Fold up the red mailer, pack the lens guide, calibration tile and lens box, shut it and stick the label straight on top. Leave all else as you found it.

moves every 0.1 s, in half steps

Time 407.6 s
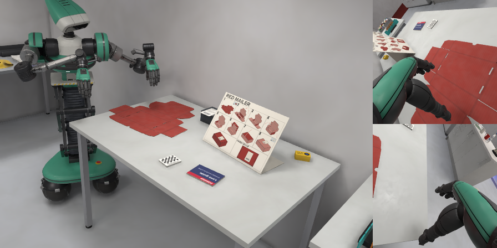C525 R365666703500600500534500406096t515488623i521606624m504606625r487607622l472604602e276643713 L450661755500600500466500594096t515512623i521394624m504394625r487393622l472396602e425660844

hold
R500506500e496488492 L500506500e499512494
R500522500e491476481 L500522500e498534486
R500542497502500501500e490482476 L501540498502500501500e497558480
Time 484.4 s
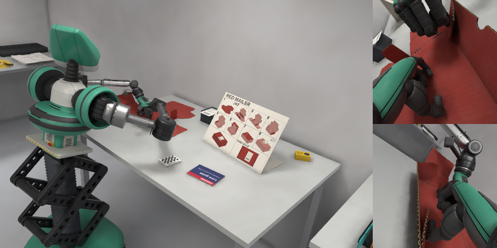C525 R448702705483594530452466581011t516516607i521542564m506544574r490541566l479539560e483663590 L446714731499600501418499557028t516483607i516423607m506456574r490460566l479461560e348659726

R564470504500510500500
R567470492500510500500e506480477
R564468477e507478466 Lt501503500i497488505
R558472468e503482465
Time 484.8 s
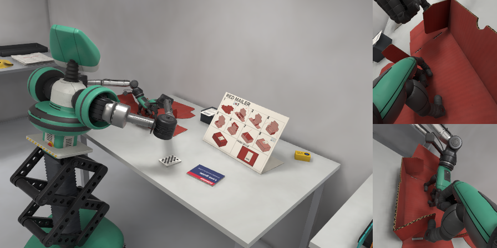C525 R459695703485594531456466583011t516516607i521542564m506544574r490541566l479539560e484659586 L446714731499600502418499557028t516483607i516423607m506456574r490460566l479461560e348659726

R550488475497496500500e501492478 Li497487505
R552504486496490499500
R569520486492484497500 L496538502
R587522481492482494500
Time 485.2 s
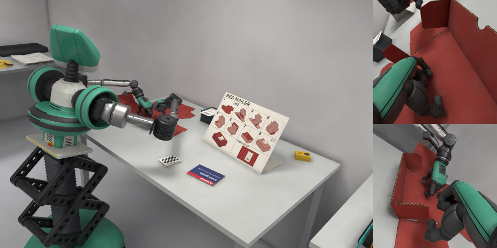C525 R472693697484595527451468581011t516516607i521542564m506544574r490541566l479539560e484658584 L446714731499600501418499557028t516483607i516423607m506456574r490460566l479461560e348659726

R594524479492480494500
R592526478491480496500
R588536477492480497500
R577550474495480496500e498504533
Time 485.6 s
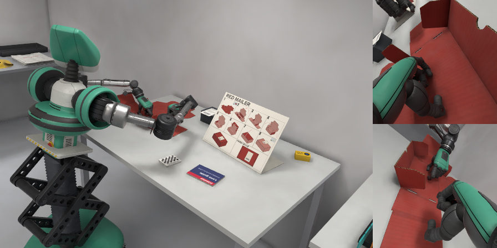C525 R490699691484597520439474575011t516516607i521542564m506544574r490541566l479539560e484660590 L446714731499600502418499557028t516483607i516423607m506456574r490460566l479461560e348659726

R562560476497484498500 Lt501504501
R546560481498490499500 Li497486505
R527550490
R514532498498498499500
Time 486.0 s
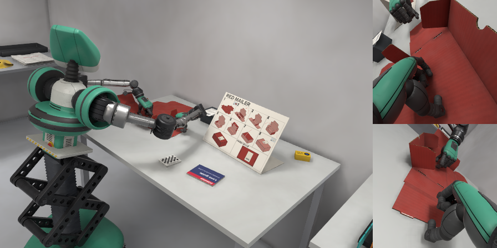C525 R500710686483597518432475569011t516516607i521542564m506544574r490541566l479539560e483663594 L446714731499600502418498557028t516483607i516423607m506456574r490460566l479461560e348659726

R507516500 Lt501504500
hold
hold
Lt501505500
R504508505
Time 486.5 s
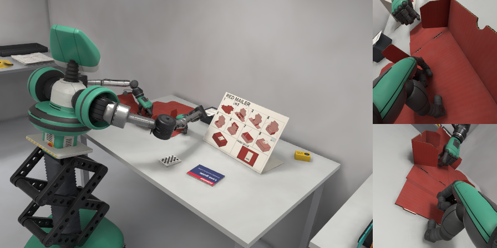C525 R500711685483597518432476569011t516516607i521542564m506544574r490541566l479539560e483663595 L446714731499600502418498557028t516483607i516423607m506456574r490460566l479461560e348659726

R504512505
R502514504
R503512502
R503512502 Li497485504
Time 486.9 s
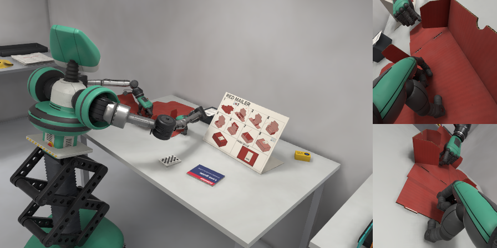C525 R500713685483597517432476569011t516516607i521542564m506544574r490541566l479539560e482664595 L446714731499600502418498557028t516483607i516423607m506456574r490460566l479461560e348659726

R503512502
R502504504
Lt501506500
hold
